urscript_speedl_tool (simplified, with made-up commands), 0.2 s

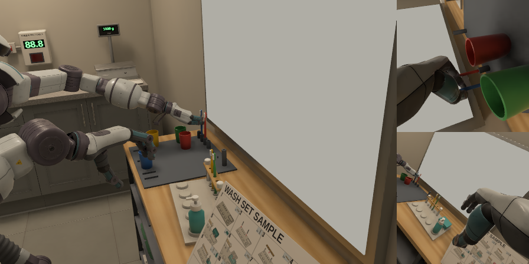R -191 415 845, 34 89 31, 67 -46 58, 85, tips 21 5 153, 33 111 155, 9 111 154. L -22 640 1803, 76 41 50, -55 0 84, 0, tips 21 -43 153, 25 -68 155, 9 -54 90. Base. Camera 762, -2 36 93, 100 5 0

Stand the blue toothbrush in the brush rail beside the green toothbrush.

right: speedl(in_tool([0.000, 0.000, 0.000, 0.00, 0.00, 0.00]), a=5)
right: rq_move(72)
right: set_thumb([0.000, 0.000, 0.000])
right: set_index([0.000, 0.000, 0.000])
right: set_middle([0.000, 0.000, 0.000])
left: speedl(in_tool([-0.023, 0.000, -0.010, 0.00, 0.00, 0.00]), a=5)
left: rq_move(254)
left: set_thumb([0.000, 0.000, 0.000])
left: set_index([0.001, 0.007, 0.001])
left: set_middle([0.000, 0.000, -0.016])
set_base([0.000, 0.000, 0.00])
